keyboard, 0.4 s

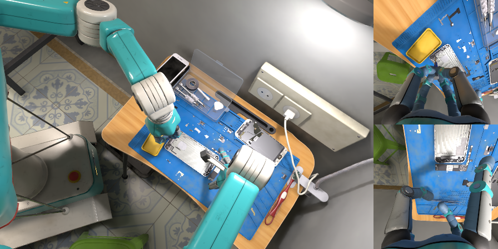R 142 704 105, 0 100 0, 99 0 16, 16, tips 0 -15 111, 93 0 111, 0 14 111, -95 0 110. L -21 685 239, 11 99 -4, 44 -1 90, 4, tips 0 8 123, 8 0 123, 0 -9 123, -10 0 124. Base. Camera 785, 4 93 36, 100 -5 0

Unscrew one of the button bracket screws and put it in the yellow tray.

L> a2 i5 e48 l1 x4 thumb 0 -2 -1 index -3 0 -2 middle 0 3 -3 ring 3 0 -3
